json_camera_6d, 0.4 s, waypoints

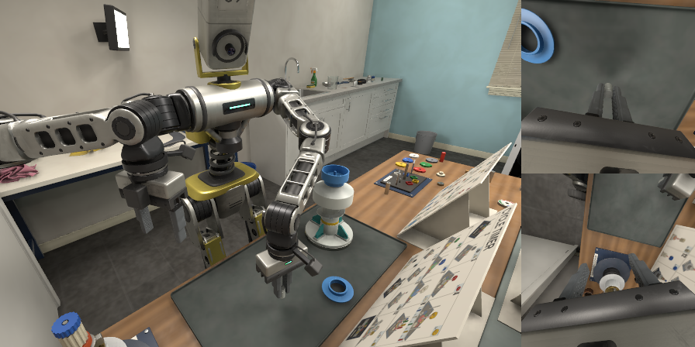R -186 108 480, 3 90 44, 93 14 -35, 70. L 51 279 606, 3 90 43, -86 25 -45, 15. Base. Camera 578, -3 -90 -44
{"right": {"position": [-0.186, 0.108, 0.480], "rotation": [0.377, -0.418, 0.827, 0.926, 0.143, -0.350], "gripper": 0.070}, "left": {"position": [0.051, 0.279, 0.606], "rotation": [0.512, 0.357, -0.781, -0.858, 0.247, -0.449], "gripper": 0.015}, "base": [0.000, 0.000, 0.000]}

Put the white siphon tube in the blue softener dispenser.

{"right": {"position": [-0.186, 0.108, 0.480], "rotation": [0.376, -0.422, 0.825, 0.926, 0.145, -0.348], "gripper": 0.070}, "left": {"position": [0.072, 0.187, 0.598], "rotation": [0.513, 0.355, -0.782, -0.858, 0.247, -0.451], "gripper": 0.000}, "base": [-0.001, 0.000, 0.000]}
